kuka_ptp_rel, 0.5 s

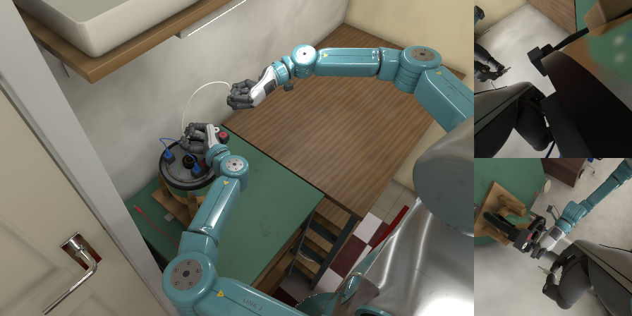R joints 91 42 -88 79 -22 31 22, 659 -93 278, 84 48 -26, -49 87 0, 0, tips 18 36 106, 19 53 108, 7 45 62. L joints 81 19 -91 85 -13 -54 15, 696 50 208, 89 40 -20, -42 90 -7, 0, tips 17 -37 106, 19 -53 108, 7 -45 63. Torso joints 291. Base. Camera 180 386 911, 40 -44 -80, -73 -68 0

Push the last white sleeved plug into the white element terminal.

R: PTP_REL {A1 0.11, A2 -0.09, A3 -0.08, A4 -0.01, A5 -0.05, A6 -0.08, A7 0.11}
R: GRIP(0.4)
L: PTP_REL {A1 -1.53, A2 0.61, A3 -0.11, A4 0.07, A5 -2.02, A6 0.31, A7 1.09}
L: SET_thumb({thumb_x 0.2, thumb_y -1.7, thumb_z -0.8})
L: SET_index({index_x 0.6, index_y 1.4, index_z -1.2})
L: SET_middle({middle_x 0.0, middle_y 0.1, middle_z -1.0})
